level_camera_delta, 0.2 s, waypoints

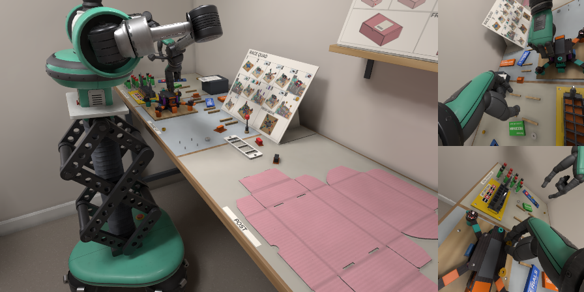R -228 403 1345, 1 100 0, -35 0 94, 2, tips 15 37 124, 24 55 126, 6 53 124, -11 43 55, -22 42 51. L -273 309 1553, 0 100 0, -92 0 39, 21, tips 15 -22 125, 15 -72 125, 6 -43 74, -10 -40 66, -22 -39 60. Base. Camera 494, 0 47 88, 100 1 0

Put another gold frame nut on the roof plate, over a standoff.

R501500500500531501498t502511497i498493498m500497499r500500500l500500500 L501500500500500500501t500500500i500500500m500500500r500500500l500500500 B500500500
